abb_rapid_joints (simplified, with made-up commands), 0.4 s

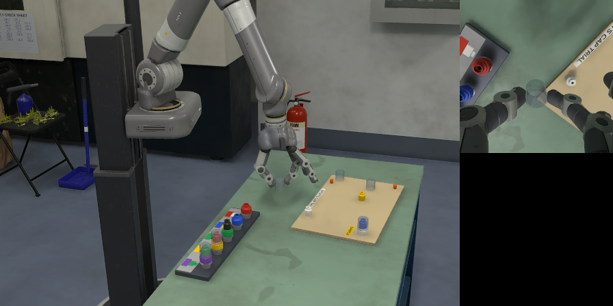R joints 24 26 -6 124 3 33 -68, 458 -205 955, 6 3 -100, 93 35 6, 25, tips 0 -25 176, 30 95 176, 0 23 178, -30 98 176. Torso joints 836. Base. Camera 561 -1900 1718, -14 92 -37, 99 13 -3
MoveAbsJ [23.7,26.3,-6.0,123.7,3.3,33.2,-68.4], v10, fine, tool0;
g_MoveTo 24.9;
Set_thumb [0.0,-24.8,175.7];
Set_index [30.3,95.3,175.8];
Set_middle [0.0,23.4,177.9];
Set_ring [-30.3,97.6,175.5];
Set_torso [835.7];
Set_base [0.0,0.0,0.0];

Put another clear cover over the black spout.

MoveAbsJ [39.5,26.2,-7.4,124.3,4.3,34.5,-86.9], v400, fine, tool0;
g_MoveTo 9.9;
Set_thumb [0.0,-15.9,172.7];
Set_index [30.3,94.9,176.0];
Set_middle [0.0,10.5,173.3];
Set_ring [-30.3,97.7,175.5];
